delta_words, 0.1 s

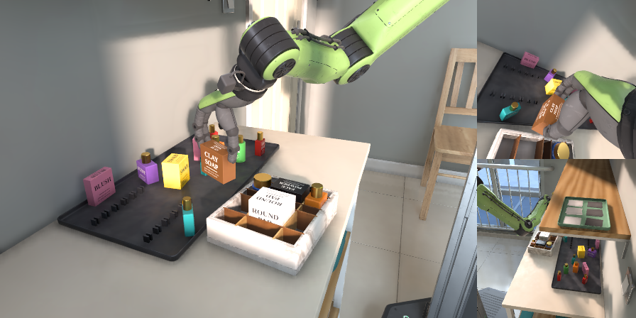R -42 251 605, -3 100 7, -67 -7 74, 62, tips 15 7 125, 24 84 125, 6 85 125, -10 42 56. Base. Camera 1189, -1 41 91, 100 1 0

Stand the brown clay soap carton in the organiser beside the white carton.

R right 1 away 1 tipaway 0 close 15t501512500i500494500m500494500r500500501 B468498560
